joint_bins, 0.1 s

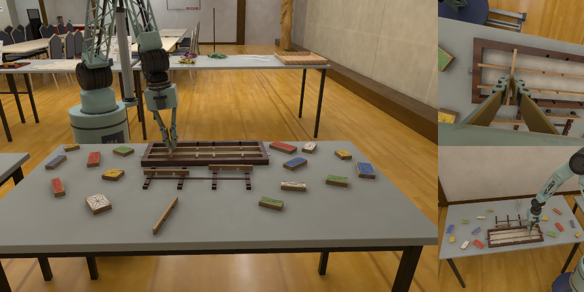R joints 1 28 129 15 19 -151, 631 13 58, 8 8 -99, 69 72 11, 7. Torso joints 12. Base. Camera 1622 -699 585, -65 65 -41, 71 71 0

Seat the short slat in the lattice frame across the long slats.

128 128 128 128 127 128 0 128 128 128 128
